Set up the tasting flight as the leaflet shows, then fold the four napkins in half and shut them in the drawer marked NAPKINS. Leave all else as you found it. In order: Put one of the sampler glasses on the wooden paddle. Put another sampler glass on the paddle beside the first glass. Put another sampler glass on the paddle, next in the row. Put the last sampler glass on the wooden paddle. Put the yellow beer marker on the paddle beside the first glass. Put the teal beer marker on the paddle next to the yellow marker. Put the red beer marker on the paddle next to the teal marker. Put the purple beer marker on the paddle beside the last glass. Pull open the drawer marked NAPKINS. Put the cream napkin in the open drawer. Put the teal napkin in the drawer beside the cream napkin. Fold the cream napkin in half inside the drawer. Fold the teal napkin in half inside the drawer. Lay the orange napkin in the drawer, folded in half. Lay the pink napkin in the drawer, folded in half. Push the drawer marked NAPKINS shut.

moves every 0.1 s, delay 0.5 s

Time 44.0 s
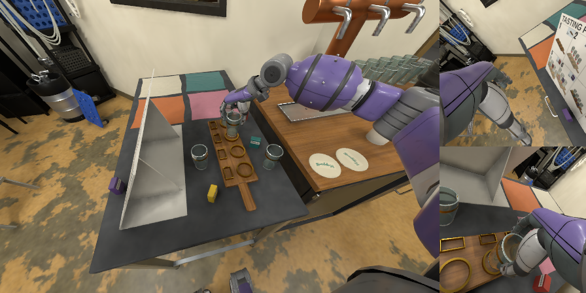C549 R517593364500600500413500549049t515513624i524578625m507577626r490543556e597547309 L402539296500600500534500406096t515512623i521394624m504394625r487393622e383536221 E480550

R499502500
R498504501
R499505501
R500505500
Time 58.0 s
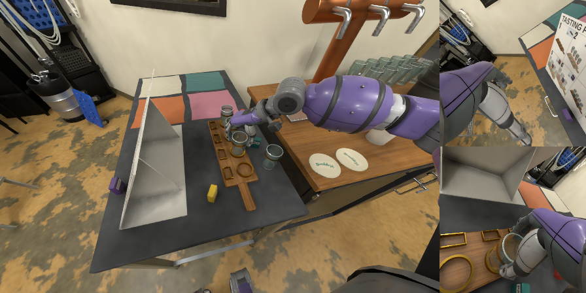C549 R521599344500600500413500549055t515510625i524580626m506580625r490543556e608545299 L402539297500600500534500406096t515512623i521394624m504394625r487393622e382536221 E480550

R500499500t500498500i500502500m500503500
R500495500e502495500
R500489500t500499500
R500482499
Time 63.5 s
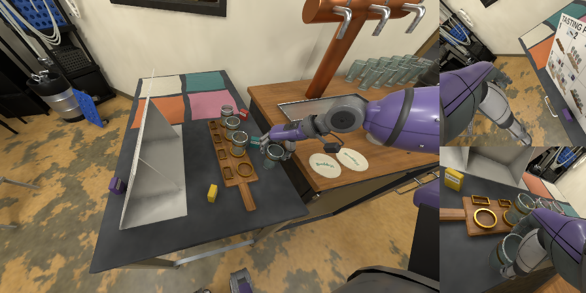C549 R550604332500600500413500549053t515512625i524578625m506580625r490541566e624530275 L402539297500600500534500406096t515512623i521394624m504394625r487393622e382536221 E480550

hold
Rr500501497
hold
R500499500
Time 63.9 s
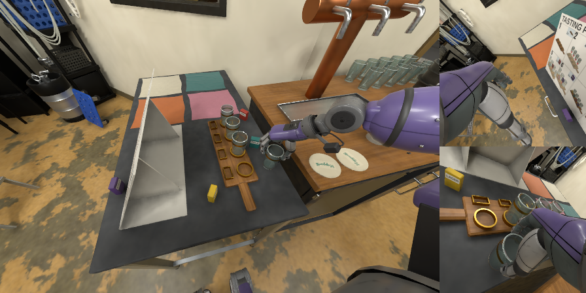C549 R550604332500600500413500549049t515514624i524577625m506577625r490541563e624530275 L402539297500600500534500406096t515512623i521394624m504394625r487393622e382536221 E480550

R500496500r500501497
R500491500
R500484500
R500480500
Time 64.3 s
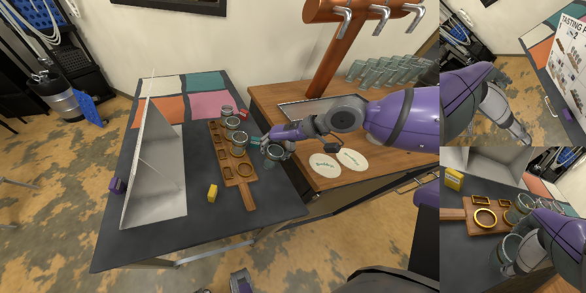C549 R550604332500600500413500549049t515513624i524577625m506577625r490542559e624530275 L402539297500600500534500406096t515512623i521394624m504394625r487393622e382536221 E480550

R499478500
R498480498
R492484494
R486490489
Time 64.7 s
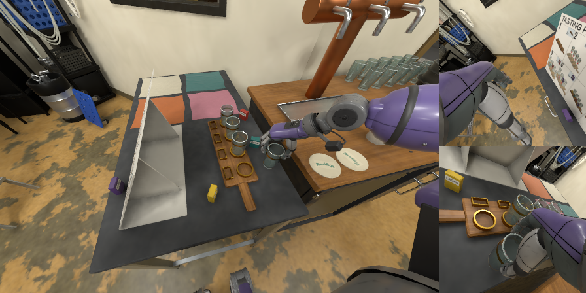C549 R550601332500600500413500549049t515513624i524577625m506577625r490543556e624530275 L402539297500600500534500406096t515512623i521394624m504394625r487393622e382536221 E480550

R479495486
R476497485
R473499487
R472500491
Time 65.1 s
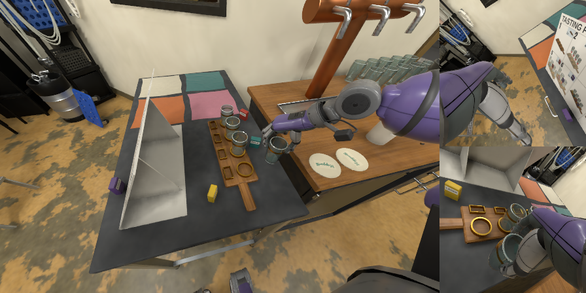C549 R549592331500600500413500549049t515513624i524577625m506577625r490543556e625528273 L402539297500600500534500406096t515512623i521394624m504394625r487393622e382536221 E480550

R470501495
R471501497
R476503498
R484505498
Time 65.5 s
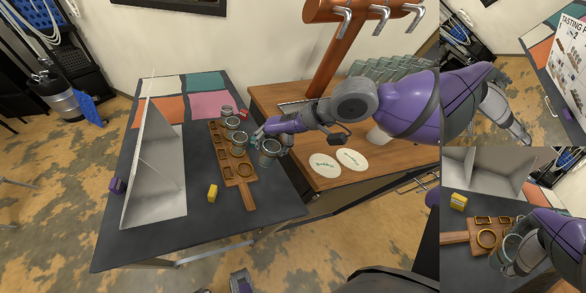C549 R541591326500600500413500549049t515513624i524577625m506577625r490543556e624529275 L402539297500600500534500406096t515512623i521394624m504394625r487393622e382536221 E480550

R492506499
R498505499
hold
hold
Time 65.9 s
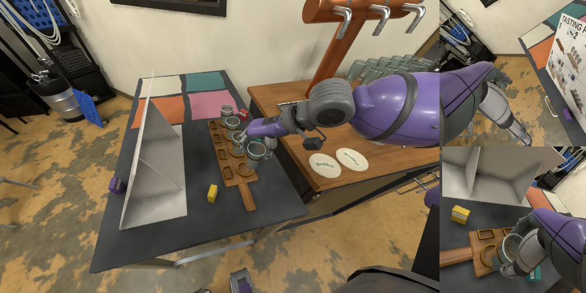C549 R529591324500600500413500549049t515513624i524577625m506577625r490543556e620535284 L402539297500600500534500406096t515512623i521394624m504394625r487393622e383536221 E480550

R500500500
hold
hold
R499502500t502523496i498488498r500501500e499497502
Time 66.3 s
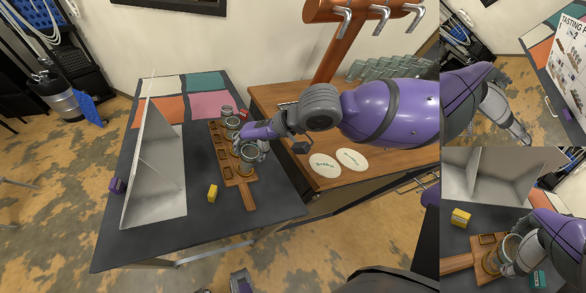C549 R526594323500600500413500549049t515513624i524577625m506577625r490543556e618538288 L402539297500600500534500406096t515512623i521394624m504394625r487393622e382536221 E480550

R499504500
R499505501
R499506500
R500505500
R500505500
R500505500
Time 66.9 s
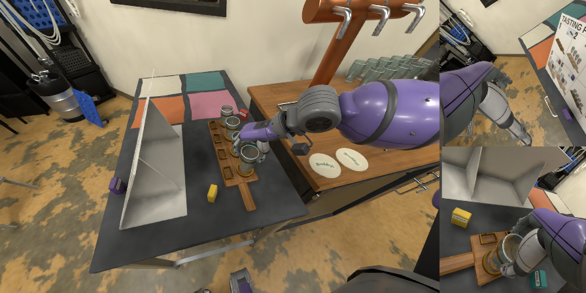C549 R526595323500600500413500549049t515513624i524577625m506577625r490543556e618538288 L402539297500600500534500406096t515512623i521394624m504394625r487393622e382536221 E480550

R500506500
R500506500
R500505499
R500503499
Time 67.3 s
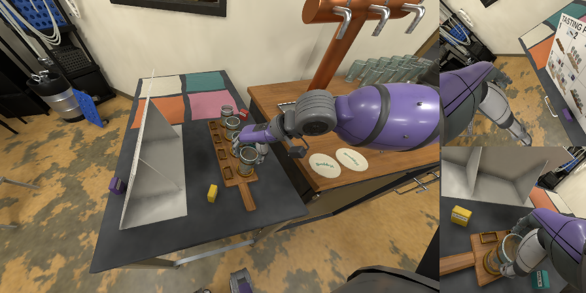C549 R526597323500600500413500549049t516513624i523577625m506577625r490543556e617538288 L402539297500600500534500406096t515512623i521394624m504394625r487393622e382536221 E480550

hold
hold
R500501500t501512499i499494499m500494499
R500500500t500499500i500499500m500499500
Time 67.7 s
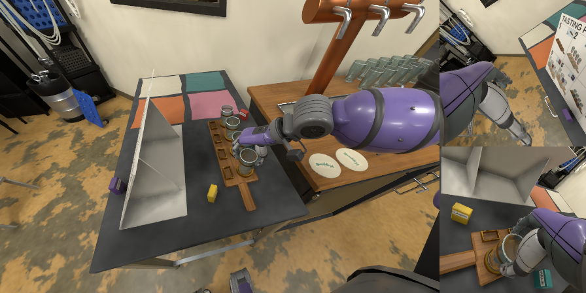C549 R526599323500600500413500549049t516513624i523577625m506577625r490543556e617539289 L402539297500600500534500406096t515512623i521394624m504394625r487393622e382536221 E480550

Ri500501500m500501500
Rt500499500i500502500m500502500
R501500500t500499500i500503500m500503500
Rt500498500i500503500m500503500
Rt500493500i500508500m500509500r500498504
Rt500488500i500513500m500513500r500497506
Rt500488500i500514500m500514500r500497507
Ri500509500r500499505
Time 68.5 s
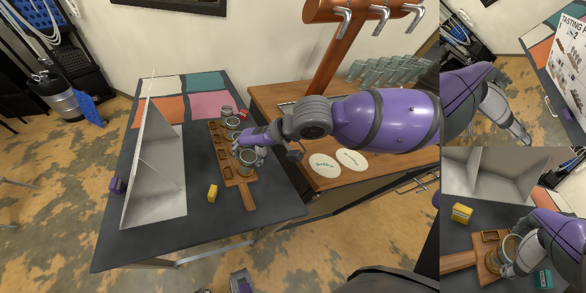C549 R526599323500600500413500549053t515511624i524579625m506579625r490543556e617539289 L402539297500600500534500406096t515512623i521394624m504394625r487393622e382536221 E480550

Rr500500504
hold
R500499500
R500495500r500500501
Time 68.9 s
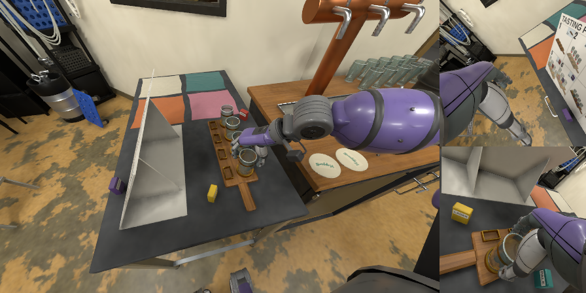C549 R526599323500600500413500549068t515505625i524587625m506587626r490541559e617539288 L402539297500600500534500406096t515512623i521394624m504394625r487393622e382536221 E480550

R500489500
R499483500
R500478500
R500476500
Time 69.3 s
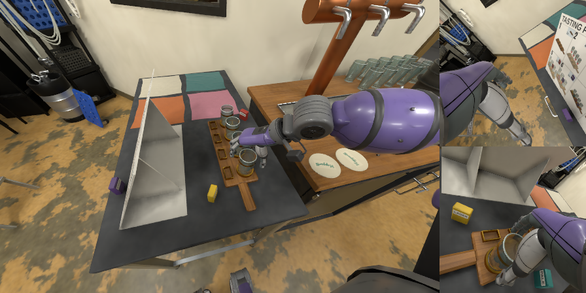C549 R526599323500600500413500549085t515497624i524596625m506596626r490540565e617539288 L402539297500600500534500406096t515512623i521394624m504394625r487393622e382536221 E480550

R500476500
R500480500
R500486500
R500493500
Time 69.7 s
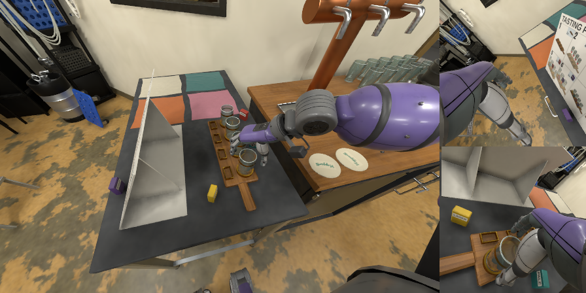C549 R526594323500600500413500549085t515497624i524596625m506596626r490540566e618537288 L402539297500600500534500406096t515512623i521394624m504394625r487393622e382536221 E480550

R500497500
hold
hold
hold
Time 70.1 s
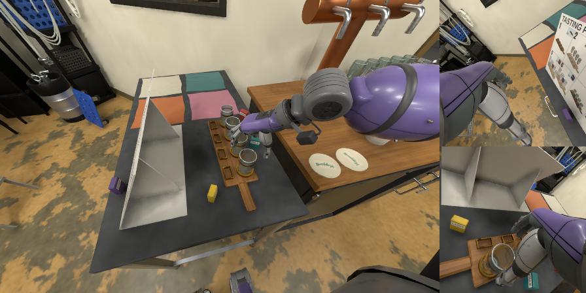C549 R526585323500600500413500549085t515497624i524596625m506596626r490540566e618536288 L402539297500600500534500406096t515512623i521394624m504394625r487393622e383536221 E480550

B499500500
R499500500 B499499501
R498500500500501500500 B498497503
R497500501 B498495504
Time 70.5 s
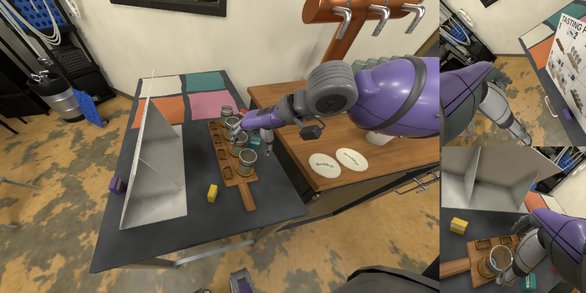C549 R526584323500600500413500549085t515497624i524596625m506596626r490540566e618535288 L402539297500600500534500406096t515512623i521394624m504394625r487393622e382536221 E480550

R498500501500501500500 B497494505
R497500501 B496493505
R496500500500501500500 B495492506
R495500500500502500500 B495491507
R495500501 B495490508
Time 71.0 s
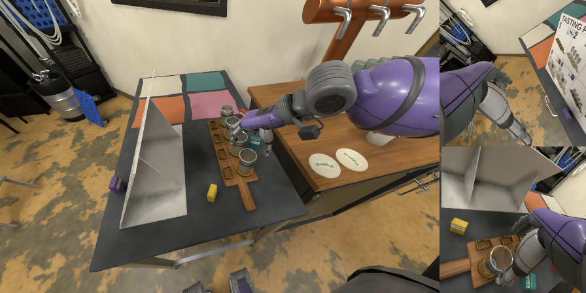C549 R525584323500600500413500550085t515497624i524596625m506596626r490540566e618536288 L402539297500600500534500406096t515512623i521394624m504394625r487393622e382536221 E480550

R495500502500502500500 B494489509
R494500502500502500500 B494488510
R494500501500502500500 B493488510
R493500501500502500500 B493487511
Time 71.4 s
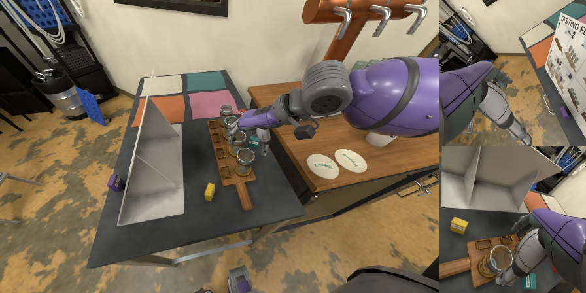C549 R524584324500600500414500551085t515497624i524596625m506596626r490540566e616536290 L402539297500600500534500406096t515512623i521394624m504394625r487393622e382536221 E480550

R493500501501502500500 B493486511
R493500502501502500500 B492485512
R493500502500503500500 B492485512
R493500502500503500500 B492485513
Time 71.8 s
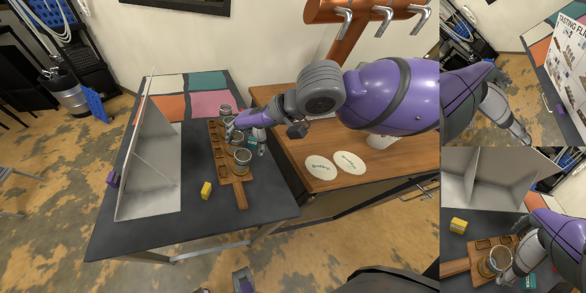C549 R521584324500600499416500554085t515497624i524596625m506596626r490540566e614538293 L402539297500600500534500406096t515512623i521394624m504394625r487393622e383536221 E480550

R493500501500503500500 B492485513
R493501502500502500500 B491485512
R492500502500502500500 B492485512
R493500502500502500500 B492485512
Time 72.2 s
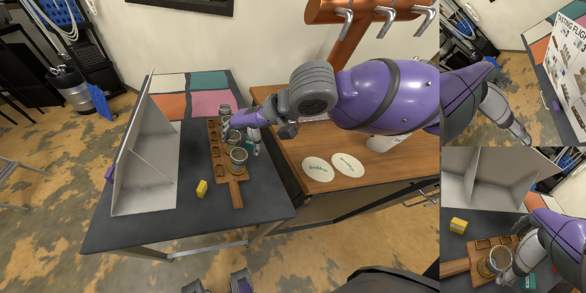C549 R518584325500600500418500557085t515497624i524596625m506596626r490540566e612540296 L402539297500600500534500406096t515512623i521394624m504394625r487393622e382536221 E480550

R493500503500503500500 B492485512
R492500503 B492485512
R493500502500502500500 B492485512
R493500502500502500500 B493486511
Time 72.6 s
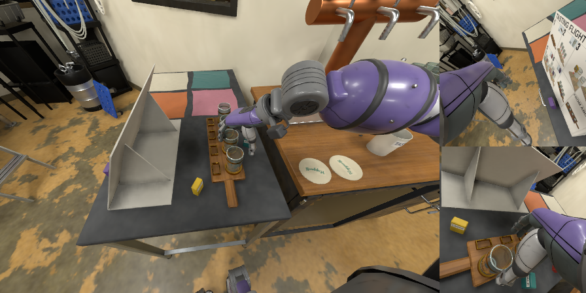C549 R515584326500600500420500560085t515497624i524596625m506596626r490540566e609541299 L402539297500600500534500406096t515512623i521394624m504394625r487393622e382536221 E480550

R494500502500502500500e495499506 B493487510
R494500502500502500500 B493488510
R495500502500502500500 B494489510
R496500501500502500500 B495490509
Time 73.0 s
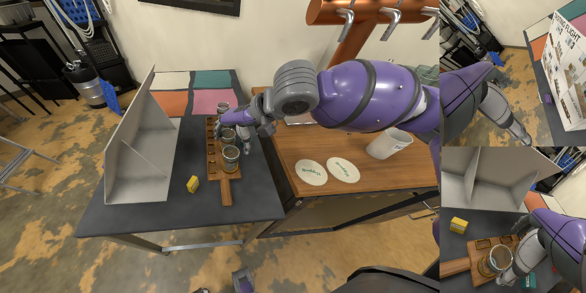C549 R512584327500600500422500562085t515497624i524596625m506596626r490540566e606543302 L402539297500600500534500406096t515512623i521394624m504394625r487393622e383536221 E480550

R495500502500502500500 B495490508
R495500502 B495491507
R497499502501501500500 B496493506
R497499501501501500500 B497494504
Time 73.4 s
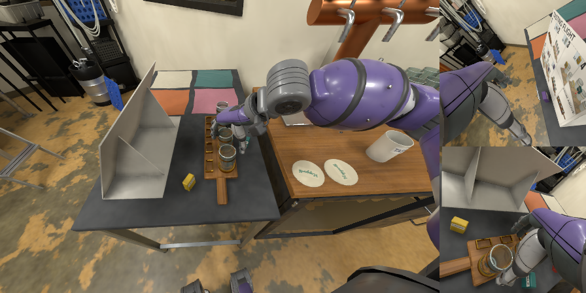C549 R510584327500600500423501564085t515497624i524596625m506596626r490540566e603543304 L402539297500600500534500406096t515512623i521394624m504394625r487393622e382536221 E480550

R497500501 B497495503
R498501501 B498497503
B499498502
hold
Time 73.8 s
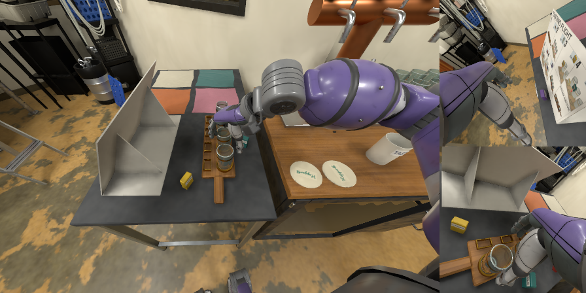C549 R508584328500600499425501566085t515497624i524596625m506596626r490540566e601543306 L402539297500600500534500406096t515512623i521394624m504394625r487393622e382536221 E480550

R499500500
hold
hold
hold
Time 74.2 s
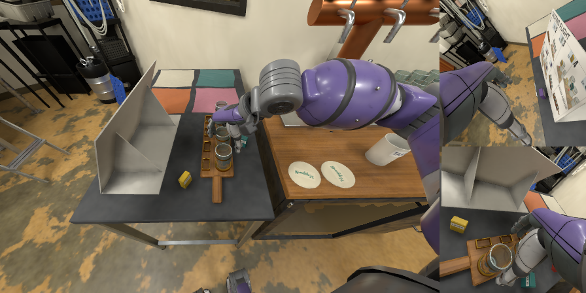C549 R507584329500600500425500567085t515497624i524596625m506596626r490540566e600544307 L402539297500600500534500406096t515512623i521394624m504394625r487393622e382536221 E480550

Rm500499500
Rt500498500i498503500m499486498
Rt500495499i495506499m499460482
Rt500492499i493508499m500453463
Rt500493499i494506499m501465453
Ri496503499
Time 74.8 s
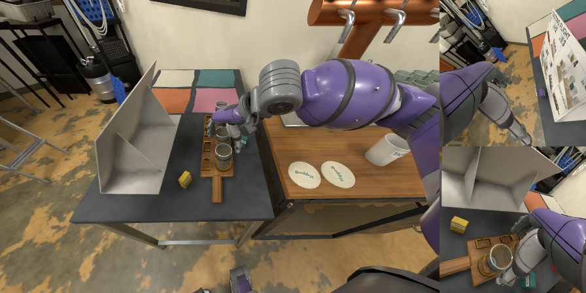C549 R507584328500600500425500567085t515497624i524596625m506596626r490540566e601544307 L402539297500600500534500406096t515512623i521394624m504394625r487393622e383536221 E480550

hold
hold
Rm500500499
R499500499500502500500t500505501i500495501
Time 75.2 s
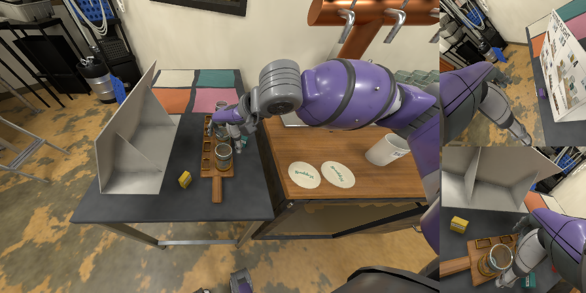C549 R507584328500600500425500567073t515492624i519602625m505558608r490540566e601544307 L402539297500600500534500406096t515512623i521394624m504394625r487393622e383536221 E480550

R497501497500505500500t500511502i500489501
R493502495500508500500t500515501i500489500
R490502493500512500500t500513500
R489501492500515500500t500509499i500499499
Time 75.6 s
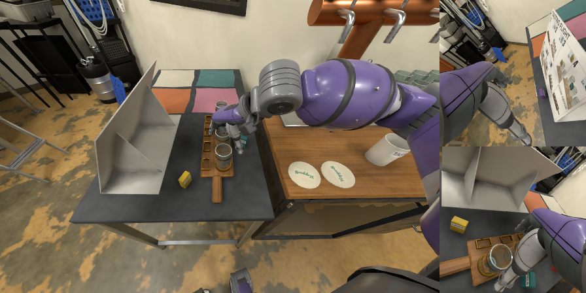C549 R507584328500600500425500567071t515488623i515603625m506544575r490540566e601544307 L402539297500600500534500406096t515512623i521394624m504394625r487393622e382536221 E480550

R489501491500516500500t500505500i500494500m500500499
R488502491500516500500i500497500
R488502491500515500500t500506500i500494500
R488502491500515500500t499500500i499500500
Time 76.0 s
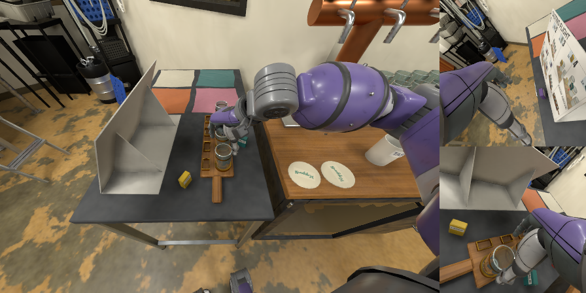C549 R505584327500600500431500573052t516501625i515591626m506544575r490540566e598545308 L402539297500600500534500406096t515512623i521394624m504394625r487393622e382536221 E480550

R489502492500515499500m500500501
R489502492500516499500i500501500
R488502491500516500500t500499500e466502511
R488502491500515500500e468495511
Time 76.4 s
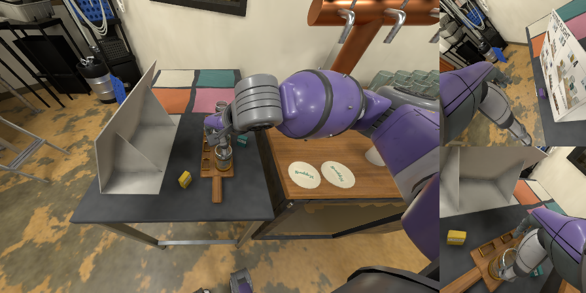C549 R500585323500600500452500588042t516508625i515586625m506544574r490540566e586550315 L402539297500600500534500406096t515512623i521394624m504394625r487393622e382536221 E480550

R489502492500515500500e468492510
R488504493500515499500e468491509
R487506494500516499500e467486508
R486508495500515500500e469480507
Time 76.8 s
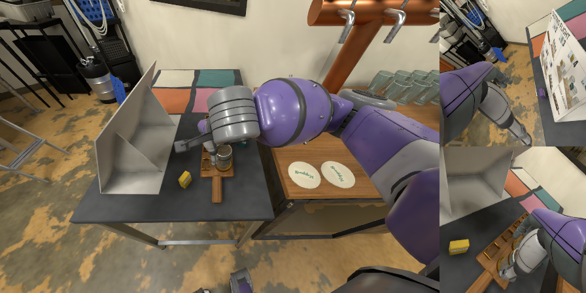C549 R496586320500600500471500596042t515508624i515586625m506544575r490540566e576552319 L402539297500600500534500406096t515512623i521394624m504394625r487393622e382536221 E480550

R486510496500516500500e469479506
R486510497500515500500e469482504
R486509497500515500500e470486501
R486509497500515500500e471489499
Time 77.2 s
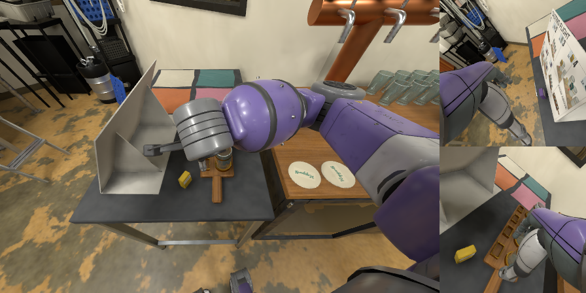C549 R490587316500600500495500600042t515508624i515586625m506544575r490540566e559548324 L402539297500600500534500406096t515512623i521394624m504394625r487393622e382536221 E480550

R486509497500516500500e471491498
R486511496500516500500e472495497
R486510497500515500500e474497496
R487511497500513500500e477497495
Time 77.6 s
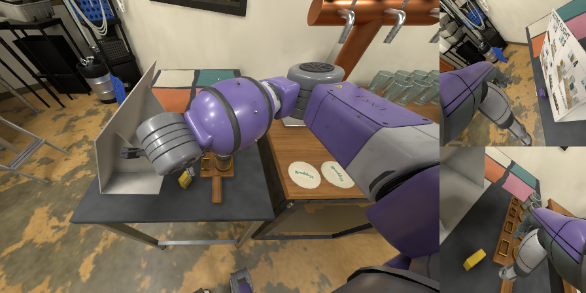C549 R484592315500600500518500598042t515508624i515586625m506544575r490540566e546541325 L402539297500600500534500406096t515512623i521394624m504394625r487393622e383536221 E480550

R489515498500510500500e480498495
R492515499500505500500e485495496
R494513500e491496498
R497508500e495497499
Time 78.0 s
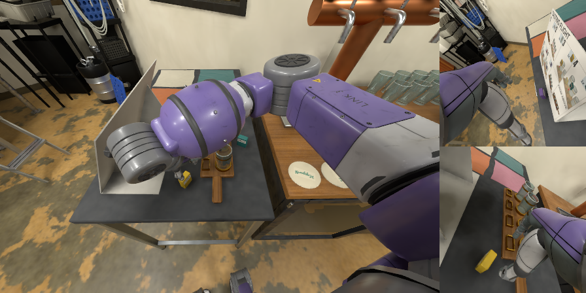C549 R479596314500600500539500592042t515508624i515586625m506544575r490540566e534538324 L402539297500600500534500406096t515512623i521394624m504394625r487393622e383536221 E480550

R499504500e499499500
hold
hold
hold
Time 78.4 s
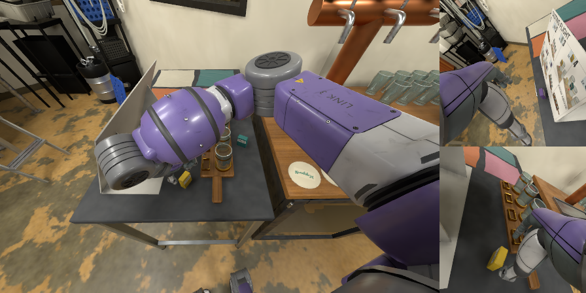C549 R475601313500600500548500588042t515508624i515586625m506544575r490540566e528537322 L402539297500600500534500406096t515512623i521394624m504394625r487393622e383536221 E480550

R500503500e499498500
R500505500500501500500e497497499
R500508500e497496499
R500510500e497497499
R500512500e497501499
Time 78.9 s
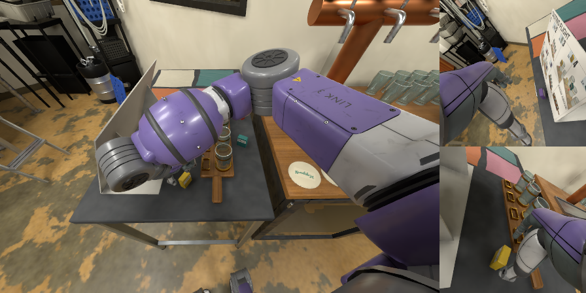C549 R475602313500600500548500588042t515508624i515586625m506544575r490540566e527536322 L402539297500600500534500406096t515512623i521394624m504394625r487393622e383536221 E480550

R500512500
R500510500
R500507500
R500504500
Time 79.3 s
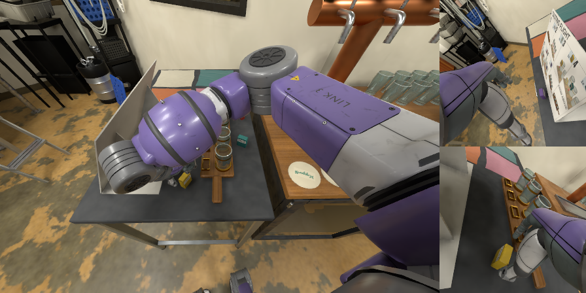C549 R475605313500600500548500587042t515508624i515586625m506544575r490540566e526536322 L402539297500600500534500406096t515512623i521394624m504394625r487393622e382536221 E480550

hold
hold
hold
Rt500504500i500495500
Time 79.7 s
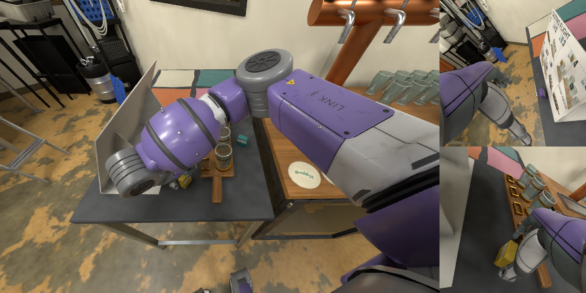C549 R475610313500600500548500587042t515508624i515586625m506544575r490540566e525537321 L402539297500600500534500406096t515512623i521394624m504394625r487393622e382536221 E480550

hold
Rt500504500i500495500
Rt500504500i500495500
Ri500495500
Rt500503500i500495500
Rt500504500i500495500
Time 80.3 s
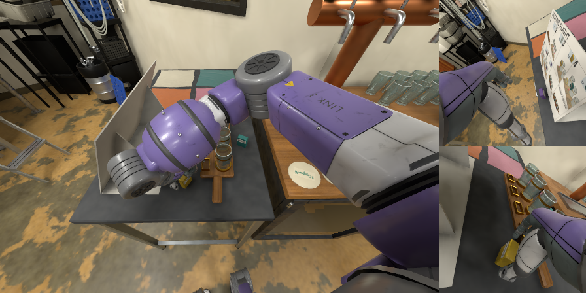C549 R475610313500600500548500587041t515508624i515585625m506544575r490540566e525538321 L402539297500600500534500406096t515512623i521394624m504394625r487393622e382536221 E480550

Rt500504500i500495500
Rt500504500i500495500
Rt500504500i500495500
Rt500504500i500495500
